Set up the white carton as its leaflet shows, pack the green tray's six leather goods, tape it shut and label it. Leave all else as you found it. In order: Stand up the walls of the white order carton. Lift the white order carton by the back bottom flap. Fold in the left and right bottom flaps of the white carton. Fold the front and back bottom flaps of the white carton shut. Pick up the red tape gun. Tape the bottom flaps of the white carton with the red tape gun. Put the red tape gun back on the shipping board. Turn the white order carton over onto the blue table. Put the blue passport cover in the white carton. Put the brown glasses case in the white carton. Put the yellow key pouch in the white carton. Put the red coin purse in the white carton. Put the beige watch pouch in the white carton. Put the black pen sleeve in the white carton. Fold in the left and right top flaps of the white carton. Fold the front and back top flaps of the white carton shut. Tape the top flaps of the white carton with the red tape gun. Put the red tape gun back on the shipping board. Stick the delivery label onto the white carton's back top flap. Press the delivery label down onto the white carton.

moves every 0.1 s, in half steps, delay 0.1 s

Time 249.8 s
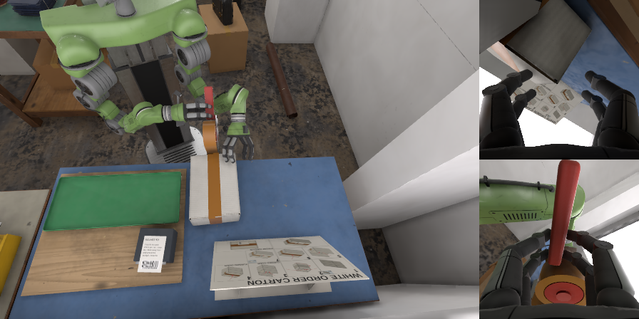C561 R480676404600501508504412453015t520484645i518515645m482510644r482479648e364725422 L511701363504559419575551542082t518548647i518451646m482452647r482548647e471718453

R496480548497500499500r499547472
R499458523504500500500e520498487 Li500521499
R502432490513500500500e554488483 Le498506501
R503420471519500501500t498528484r500545473
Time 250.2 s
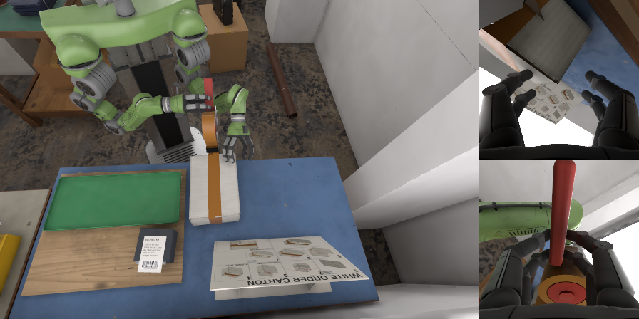C561 R479667408600500508504415448015t520484645i518515645m482511644r482480647e368724420 L511701363504559419575551542081t518548647i518451646m482452647r482548647e471718453

R503422467519500501500
R503422467519500501500m500466478r500546472 Li500522499
R501424463521500500500 L503510501
R491438444521500500500 L503488501
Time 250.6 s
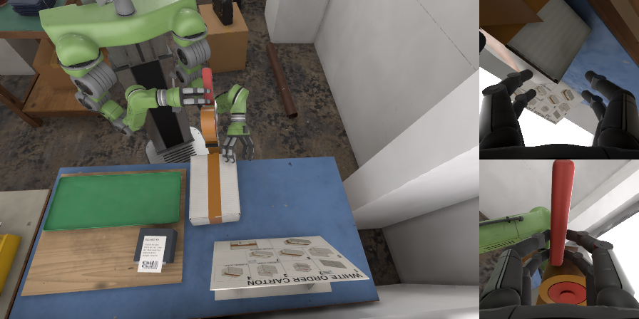C561 R480651401600500508506424435015t519484645i518515645m482511644r482480647e381716414 L511701363504559419575551541081t518548647i518451646m482452647r482548647e471718453

R479454421519500501500 L503462501
R471468407519500501500 L502444499
R466474400518502500500 L498434501i500494501
R465478399516502501500 L497434504i500484501
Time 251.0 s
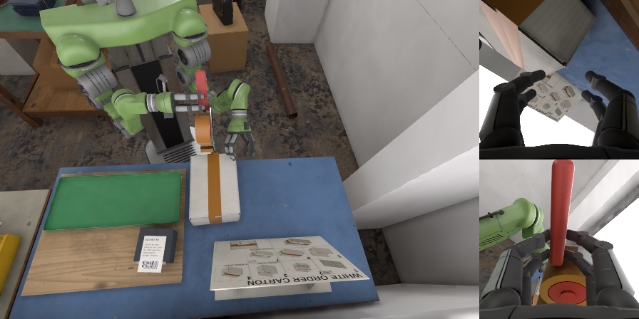C561 R475644382600500509507435424015t519484645i518515645m482511645r482480647e385710405 L512691363505561421576549542063t518548647i518470646m482452647r482548647e475712448

R465478399516502501500 L497438504i500483501
R465478399517502502500 L498460501i500489500
R463482400518502504500
R459486400518504509500
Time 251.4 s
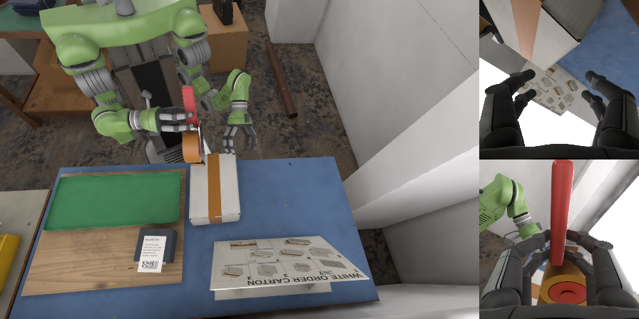C561 R468640360600502508508446416015t519484645i518515645m482512645r482480647e385703393 L512683363505561421576549542079t518548647i518453647m482452647r482548647e478707446

R457492401518504513500e498466431
R453498403516506517500 Li500499500
R452504403516508521500
R449508407517510527500m500466479r500545471
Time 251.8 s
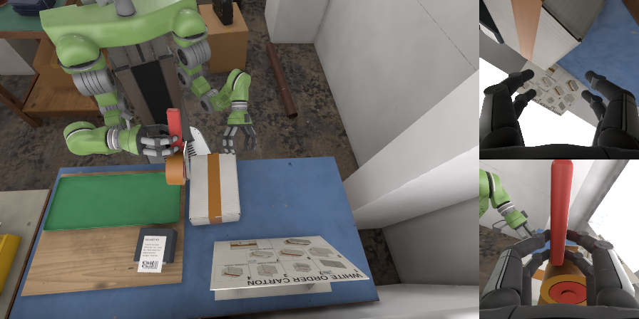C561 R458640338599513506511459409015t519484645i518515645m482512645r482481647e384693379 L512683362505561421576549542080t518548647i518452647m482452647r482548647e478707446

R447512408517510532500
R448516410515510533500
R447516408515510533500
R447516408516510535500
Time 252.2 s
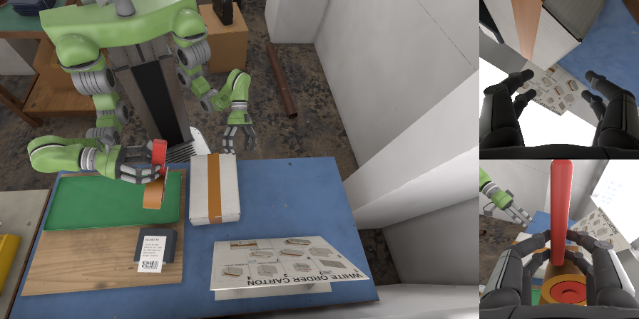C561 R448644320595532503513472405015t519484645i518515645m482512645r482481647e381683370 L512683363505561421576549542080t518548647i518452647m482452647r482548647e478707446

R447518408516510535500i501461476m501465478r501545471
R446520411514508536500
R445524413512508536500
R443532422509508538500
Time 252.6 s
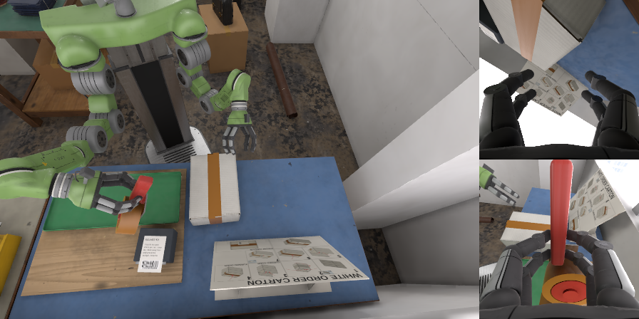C561 R437649300584554504513488402015t519484645i518515645m482513645r482482647e378666359 L512683362505561421576548542080t518548647i518452647m482452647r482548647e478707446

R440544432505508540500
R435556446502504542500i501461476m501464476r501544471
R435566457498502544500
R435574466495500546500
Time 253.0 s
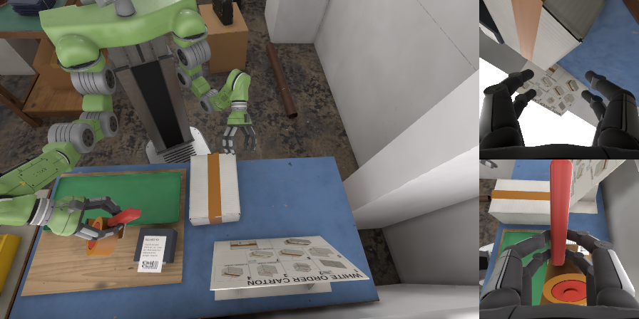C561 R423660286566575504512496401015t519484645i518515645m482513646r482482647e377651351 L512683362505561421577548542080t518548647i518452647m482452647r482548647e477707446

R435576471495498546500
R436576473495498546500
R436576473495498546500
R436578473495496546500
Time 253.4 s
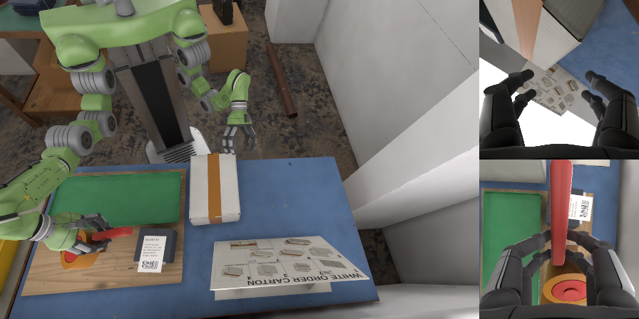C561 R406679278536593503514497401015t519484645i518515645m482513646r482482647e378651347 L512683362505561421577548542080t518548647i518452647m482452647r482548647e477707446

R436578473494496544500
R440580475494496544500e517548480
R445580477495498541500i501461476m501463476r501544471e517548484
R463582486495498530500e514554493 Le504500495
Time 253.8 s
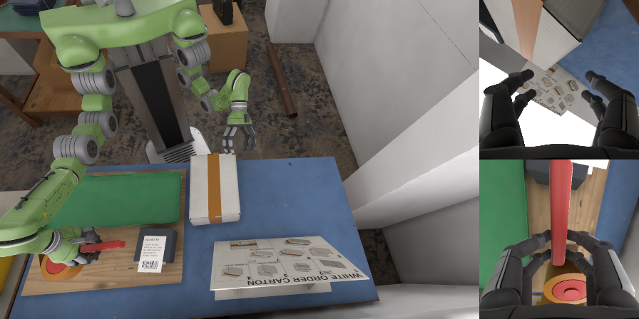C561 R392696271508600501517499401015t519484645i518515645m482514646r482482647e380660344 L512683362505561421577548542080t518548647i518452647m482452647r482548647e478707445

R481582494496498518500i501461477m501463476r501543471
R496572500e509548504
R501560502i501461477m501463476r501543471 L500498504
R502540504i501460476m501462475r501543471
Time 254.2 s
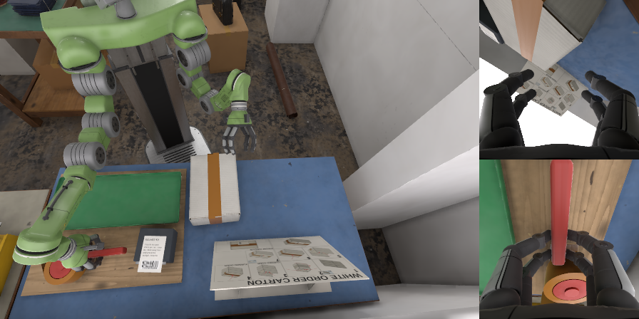C561 R389711270502600500517500402015t519485645i518516646m482514646r482483647e380668344 L512683362505561421577548542080t518548647i518452647m482452647r482548647e478707445

R500526504t499527485i501460475m501462475r501543471
R502508504i501459474m501462475r501543472
R502502504i501459474m501462475r501543472
Ri501459474m501462475r501542472
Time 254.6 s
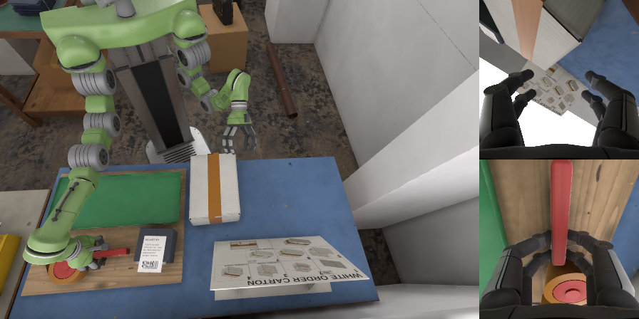C561 R389716270501600499517499402015t519485645i518516646m482514646r482483646e381673345 L512683363505561421577548542080t518548647i518452647m482452647r482548647e478707446

Ri501459474m501462475r501543472
Ri501459474m501462475r501543472
Ri501459474m501462475r501543472
Ri501459474m501462475r501543472
Ri501459474m502462475r501543472 L502498504
Ri502459474m502462475r501543472
Ri502459474m502462475r502543472
